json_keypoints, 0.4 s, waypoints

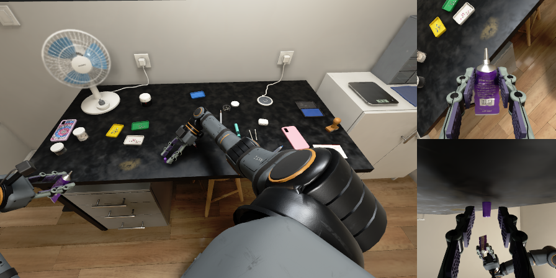R 554 -295 776, 15 82 -55, -98 18 0, 36. L 621 32 913, 23 -64 -73, -95 0 -31, 34. Camera 108 -60 1415, 45 -50 -74, -74 -67 0
{"right": {"points": [536.3, -393.8, 842.2, 581.5, -300.1, 776.2, 526.1, -290.1, 776.4]}, "left": {"points": [593.1, 108.8, 1001.2, 595.6, 32.4, 904.9, 646.7, 32.2, 921.3]}}

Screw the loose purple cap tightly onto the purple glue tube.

{"right": {"points": [536.4, -391.2, 862.1, 566.1, -295.1, 795.3, 538.5, -291.1, 794.5]}, "left": {"points": [593.1, 109.1, 1001.3, 597.6, 32.6, 905.6, 644.6, 32.4, 920.7]}}
